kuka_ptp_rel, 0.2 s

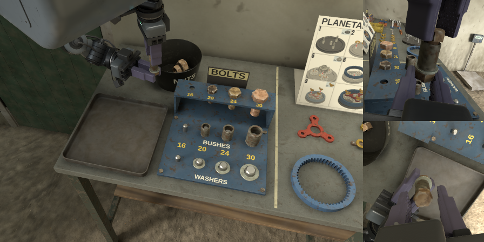R joints 81 -13 -119 97 -64 -12 -133, 256 94 261, 0 0 -100, -45 -90 0, 38. L joints 16 46 -96 79 30 49 37, 256 99 190, 26 -96 0, -96 -26 0, 23. Torso joints 746. Base. Camera -185 -409 804, 46 42 -78, 67 -74 1

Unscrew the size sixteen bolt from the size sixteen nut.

R: PTP_REL {A1 -3.06, A2 1.52, A3 2.90, A4 -0.66, A5 -3.53, A6 -2.39, A7 21.16}
L: GRIP(0.3)
